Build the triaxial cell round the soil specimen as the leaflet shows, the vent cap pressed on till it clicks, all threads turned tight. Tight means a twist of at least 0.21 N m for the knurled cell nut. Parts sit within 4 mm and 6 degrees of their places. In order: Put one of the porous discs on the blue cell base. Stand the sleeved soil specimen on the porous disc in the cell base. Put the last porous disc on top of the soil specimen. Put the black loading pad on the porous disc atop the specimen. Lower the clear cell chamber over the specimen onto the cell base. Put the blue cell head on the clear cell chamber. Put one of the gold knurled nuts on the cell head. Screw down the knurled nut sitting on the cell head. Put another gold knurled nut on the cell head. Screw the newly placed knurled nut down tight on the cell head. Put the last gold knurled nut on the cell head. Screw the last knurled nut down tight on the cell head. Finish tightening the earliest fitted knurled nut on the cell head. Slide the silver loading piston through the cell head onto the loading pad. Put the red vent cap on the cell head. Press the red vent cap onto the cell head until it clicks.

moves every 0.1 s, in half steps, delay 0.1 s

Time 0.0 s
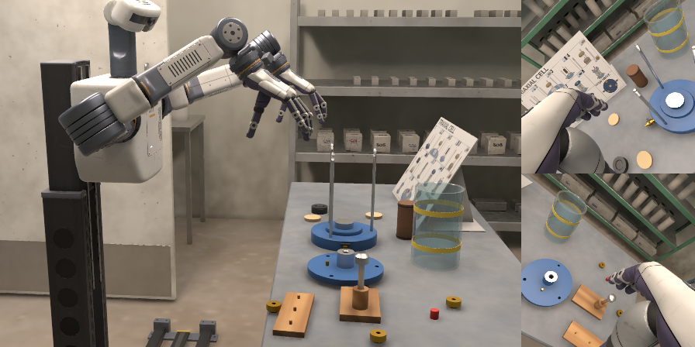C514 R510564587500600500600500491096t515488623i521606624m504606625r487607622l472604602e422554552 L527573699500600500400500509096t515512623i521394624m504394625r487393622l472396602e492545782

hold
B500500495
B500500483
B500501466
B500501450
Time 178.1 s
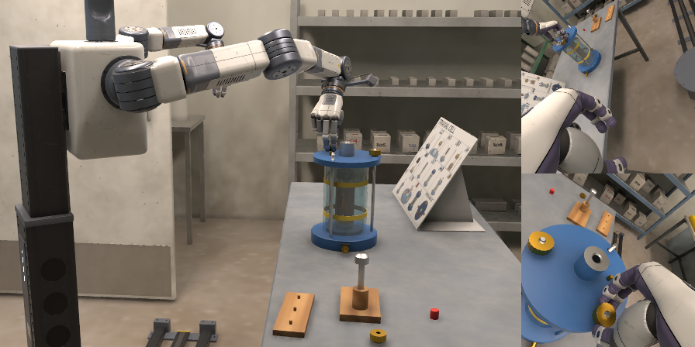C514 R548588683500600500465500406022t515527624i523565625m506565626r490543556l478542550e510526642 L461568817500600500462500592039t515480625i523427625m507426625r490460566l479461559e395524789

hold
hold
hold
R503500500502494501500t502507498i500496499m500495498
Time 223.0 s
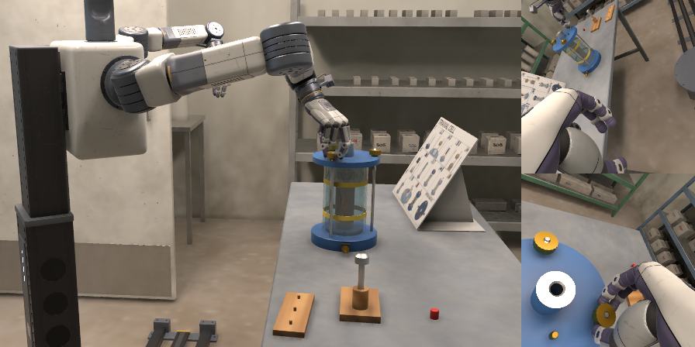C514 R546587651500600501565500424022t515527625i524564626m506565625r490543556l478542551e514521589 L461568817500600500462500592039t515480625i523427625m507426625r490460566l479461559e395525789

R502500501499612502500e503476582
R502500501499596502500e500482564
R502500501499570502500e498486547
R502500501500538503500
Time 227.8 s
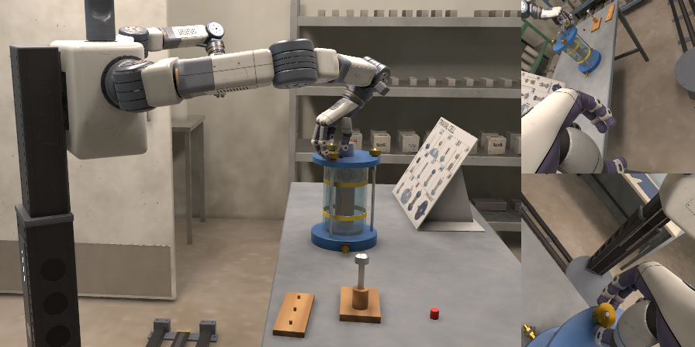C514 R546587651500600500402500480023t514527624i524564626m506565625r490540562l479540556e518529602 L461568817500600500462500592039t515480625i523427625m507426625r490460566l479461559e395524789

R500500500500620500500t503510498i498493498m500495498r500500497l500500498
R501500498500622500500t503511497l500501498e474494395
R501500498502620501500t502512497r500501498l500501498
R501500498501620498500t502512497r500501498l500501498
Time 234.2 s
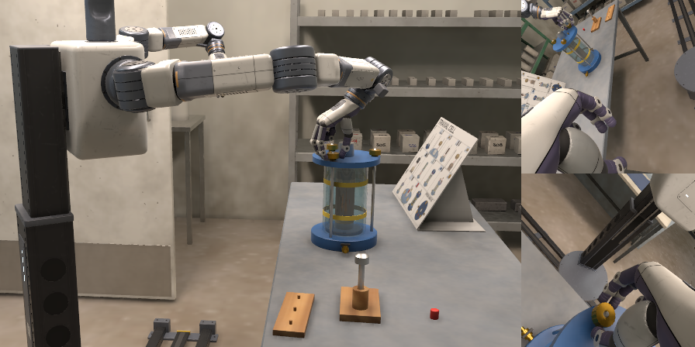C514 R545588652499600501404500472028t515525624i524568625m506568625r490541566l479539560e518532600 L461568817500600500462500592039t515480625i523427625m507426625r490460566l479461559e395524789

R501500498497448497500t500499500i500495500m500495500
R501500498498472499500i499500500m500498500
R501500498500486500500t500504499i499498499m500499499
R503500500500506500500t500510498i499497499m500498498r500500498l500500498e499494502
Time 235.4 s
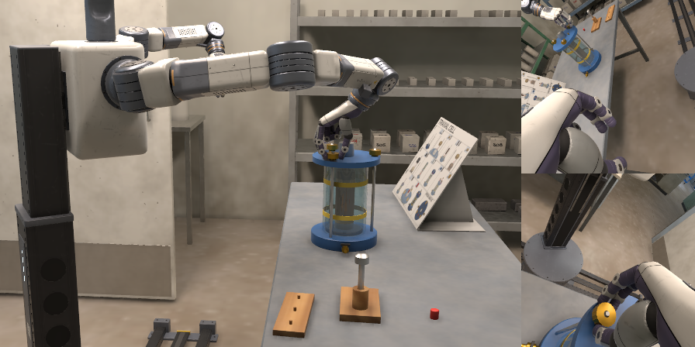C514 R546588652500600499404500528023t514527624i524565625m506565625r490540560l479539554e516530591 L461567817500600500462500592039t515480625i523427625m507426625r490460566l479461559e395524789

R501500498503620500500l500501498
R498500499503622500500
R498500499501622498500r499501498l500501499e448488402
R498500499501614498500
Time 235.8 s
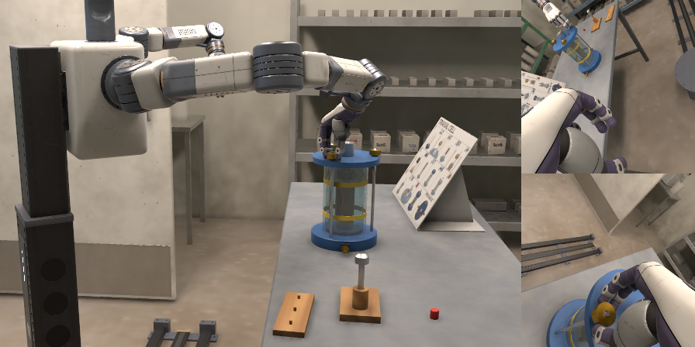C514 R546588651500600499451501587022t515528624i524565625m506565625r490541558l479540552e509529571 L461568817500600500462500592039t515480625i523427625m507426625r490460566l479461559e395525789

R500500500503604500500
R499500502503594500500i498494499r500502499l500501499e467474461
R499500502503586500500
R499500502500580500500e484482485
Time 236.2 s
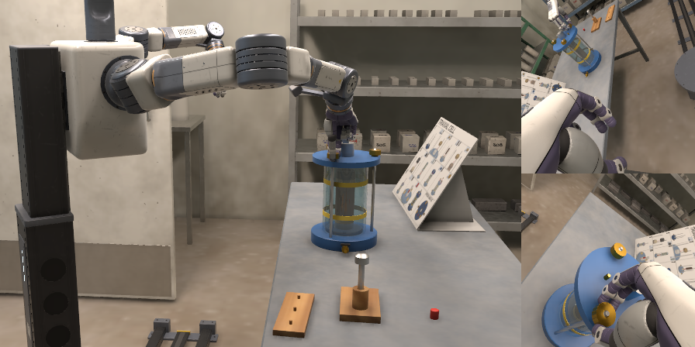C514 R546588651500600500519500598022t515527624i524565625m506565625r490542556l478541551e502526559 L461567817500600500462500592039t515480625i523427625m507426625r490460566l479461559e395524789

R499500502500580500500e495508491
R499500502500584500500t502509498i500495499m500496499e504526495
R500500500500586500500t503510497m500495498e514532508
R500500500500594500500e524526524
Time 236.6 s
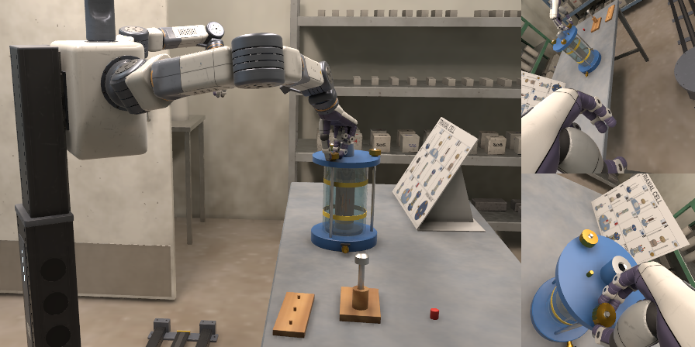C514 R546588651500600500570500571023t515527624i524565625m506565625r490543556l478542551e500525557 L461567817500600500462500592039t515480625i523427625m507426625r490460566l479461559e395525789

R499500502500606500500i499494498
R500500503500616500500
R500500503500620500500e547470594
R500500503497622500500
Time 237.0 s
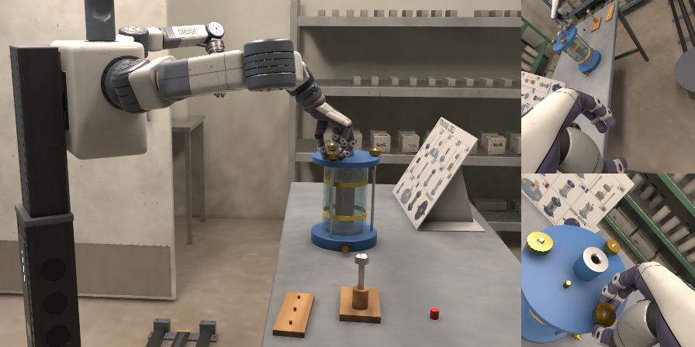C514 R546588651500600501599500511022t515527624i524565625m506564625r490543556l478542551e505527564 L461567817500600500462500592039t515480625i523427625m507426625r490460566l479461559e395524789

R500500503497620500500e541468615
R500500503497622500500
R500500503499622502500e526484608
R499500502499622502500e517480603
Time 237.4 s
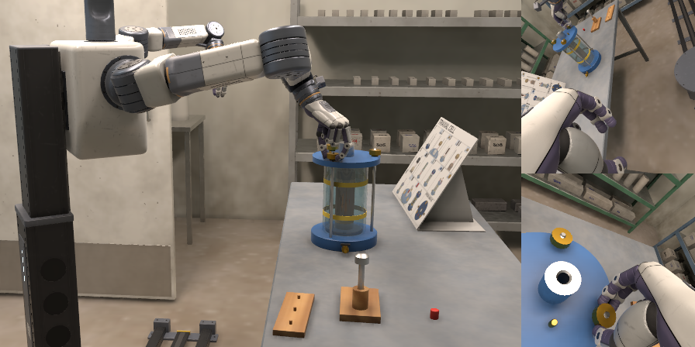C514 R546588651500600501579500438022t515526624i524564625m506564625r490543556l478542551e513522584 L461567817500600500462500592039t515480625i523427625m507426625r490460566l479461559e395524789

R499500502499622502500e506466597
R500500503499614502500e501468585
R500498503499596502500e500482564
R502498501499570502500t505511498i499496499m500496499
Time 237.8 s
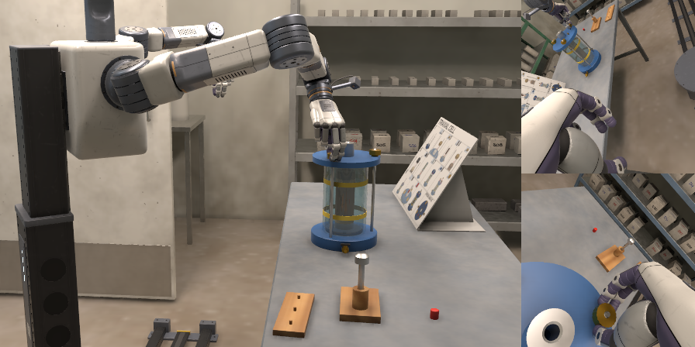C514 R546588651501600500516500401022t514527624i524564625m506564625r490543556l478542551e515517601 L461568817500600500462500592039t515480625i523427625m507426625r490460566l479461559e395524789

R502500501500538503500
hold
hold
R500500500499496502500t503509498
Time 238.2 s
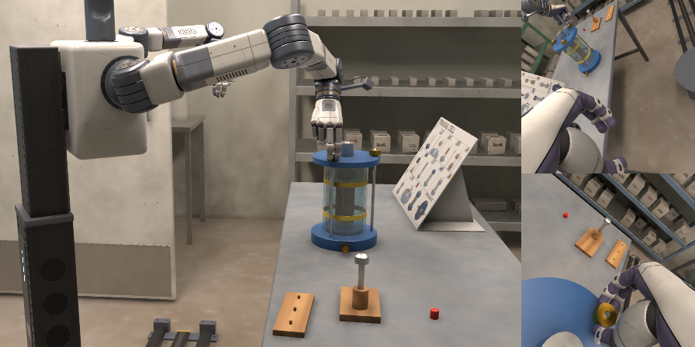C514 R546588651501600500492500400022t515527624i524565625m506565625r490543556l478542551e515518606 L461567817500600500462500592039t515480625i523427625m507426625r490460566l479461559e395524789

R502500501499488502500t501504499i500498499m500498499
R502500501500466503500t500499500i500501500m500501500
R500500500502442501500t500497500i500503500m500503500e493482477
R500500500502412501500t500496500i500504500m500505500
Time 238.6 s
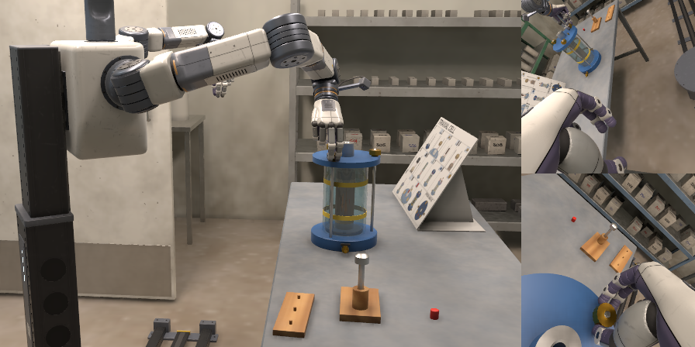C514 R546588651500600500505500400025t515526624i524566625m506566625r490543556l478542551e515517605 L461568817500600500462500592039t515480625i523427625m507426625r490460566l479461559e395524789

R500500500500392500500m500503500
R498500499499382502500i500503500m500503500r500499501l500500501e485484423
R498498499500380500500r500498504l500499503
R497500500500378500500r500499503l501497504e480516394
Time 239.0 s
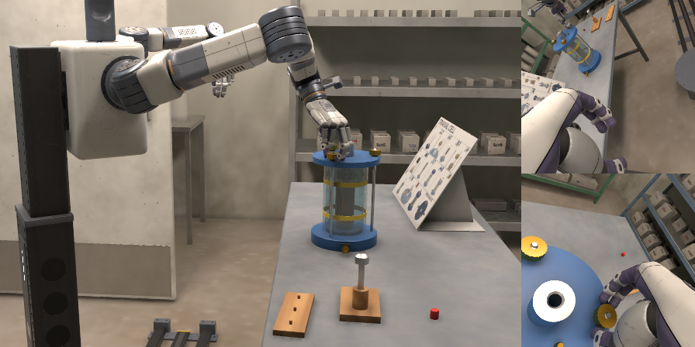C514 R546588651500600500568500426032t515523624i524570625m506570625r490543556l478542551e513514595 L461568817500600500462500592039t515480625i523427625m507426625r490460566l479461559e395525789

R500500500500378500500i500501500r500498506l500499504
R500500500500378500500r500499504l500499502
R501500498500380500500r500500504l500500502
R498500499500384500500r500500503e458536402
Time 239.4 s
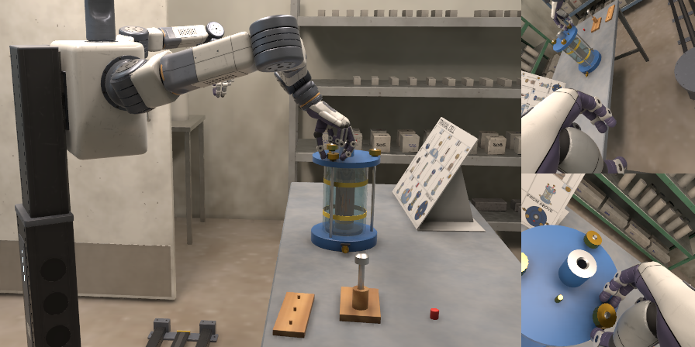C514 R546588652500600500600500497033t515523624i524571625m506571625r490541562l478540555e508518575 L461567817500600500462500592039t515480625i523427625m507426625r490460566l479461559e395524789

R500500500502386501500l501500502
R501500498503396500500r500500502
R504500498503408500500r500500502l500500502
R504500498503416500500l500500502
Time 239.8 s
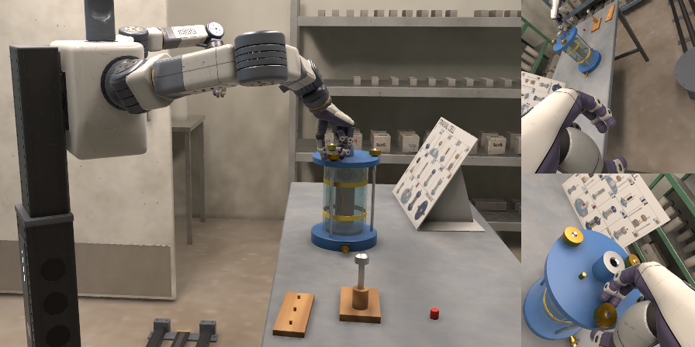C514 R545588652500600499582501557033t515523624i524571625m506571625r490541565l479539557e501524559 L461567817500600500462500592039t515480625i523427625m507426625r490460566l479461559e395525789

R503500500502416501500
R502500501500416500500
R502500501500414500500
R502500501500408500500
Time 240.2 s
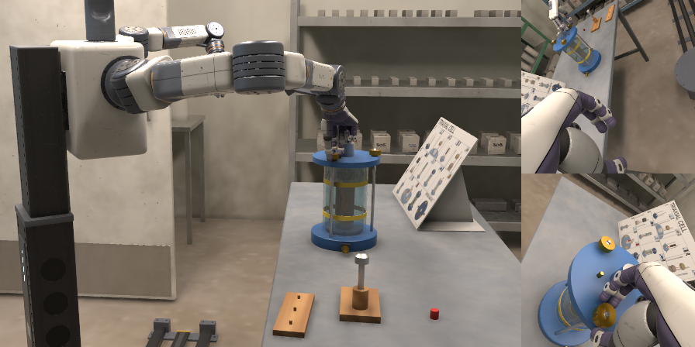C514 R546588651500600500534500594033t515523624i524571625m506571625r490541566l478539559e500528557 L461567817500600500462500592039t515480625i523427625m507426625r490460566l479461559e395524789

R500500500500402500500m500501500
R500500500500394500500e539508560
R500500500500386500500
R500500503500380500500
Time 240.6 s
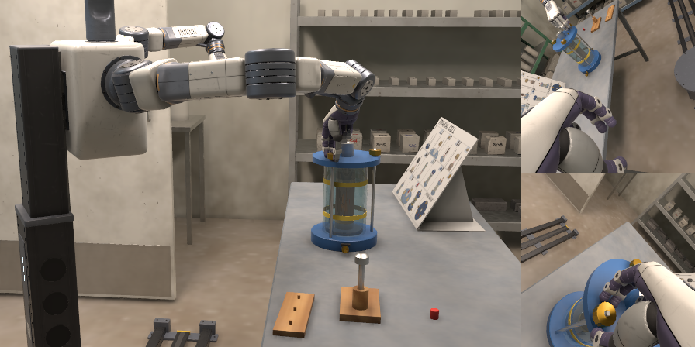C514 R546588651500600499480501598033t515523624i524571625m506571625r490541566l478539559e506531563 L461567817500600500462500592039t515480625i523427625m507426625r490460566l479461559e395524789

R500502503500376500500e549508609
R499502502500376500500
R500500500500376500500e535496616
R500500500497378500500
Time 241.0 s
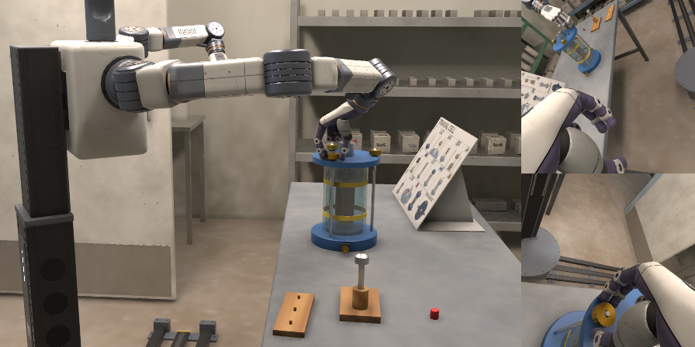C514 R546588652500600501417500556033t515523624i524571625m506571625r490541566l478539559e514533582 L461567817500600500462500592039t515480625i523427625m507426625r490460566l479461559e395524789

R500500500497378500500m500499500
R500500500498386499500t500504500i500496500m500495500e510492580
R500500500498398499500
R501498498497422497500t500504500i500496500m500495500e499474540
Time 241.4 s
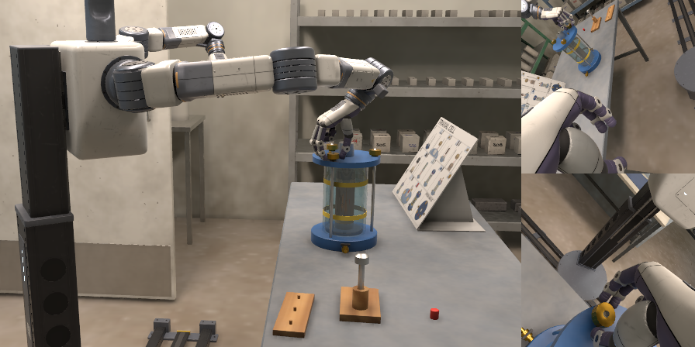C514 R545588652499600501402499481032t515523624i524571625m506570625r490541566l478539559e518532600 L461568817500600500462500592039t515480625i523427625m507426625r490460566l479461559e395525789

R501500498498446499500t500503500i500496500m500495500
R501500498498470499500t500499500i500496500m500495500e499480517
R501502498500484500500i500501500m500499500
R501500498498504499500t500504499i499499500m500498499r500500499
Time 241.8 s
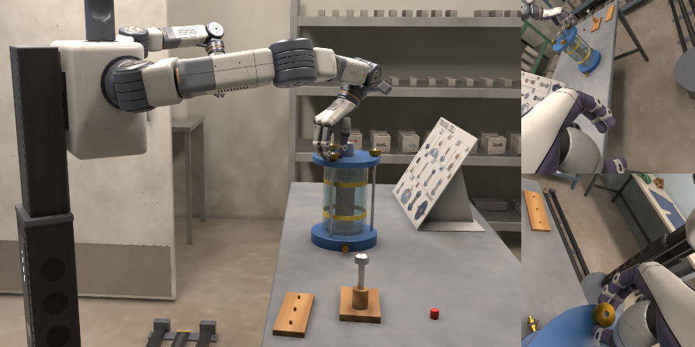C514 R545588652500600500417500444024t516526624i524566625m506565626r490541566l478539559e518529605 L461567817500600500462500592039t515480625i523427625m507426625r490460566l479461559e395524789

R503500500500522500500t500510498i499498499m500497498r500500497l501500498
R503502500500554500500t500508498i499497499
R501502498500586500500t500505499r500500497l501500497e497508459
R498500499500610500500t501505499i500496499m500495498r500500497
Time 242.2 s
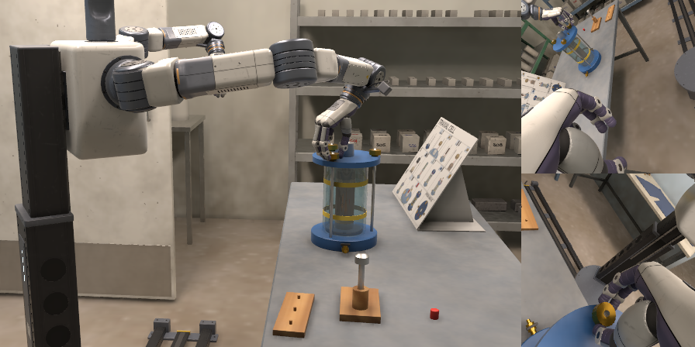C514 R546588652500600500408500462023t515528624i524566625m506566625r490541564l479539557e518529604 L461568817500600500462500592039t515480625i523427625m507426625r490460566l479461559e395524789

R500500500500618500500t502506499r500500497l500500498e488504419
R500500500500620500500t502508498m500495498r500500497l500500498
R501500498500622500500t502509498m500494498r500500497l500501498e476496396
R501500498503620500500t502510498i499496499l500501498
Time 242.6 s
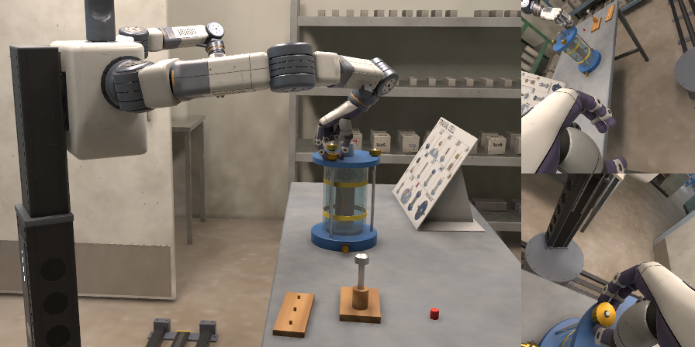C514 R546588652500600499404500526023t515527624i524566625m506565625r490541561l479539555e516530591 L461568817500600500462500592039t515480625i523427625m507426625r490460566l479461559e395525789

R498500499503620500500r500501497l500501498e458490387
R498500499501620498500t502509498l500501498
R500500500501622498500
R500500500501614498500r499501499l500501499e451484420
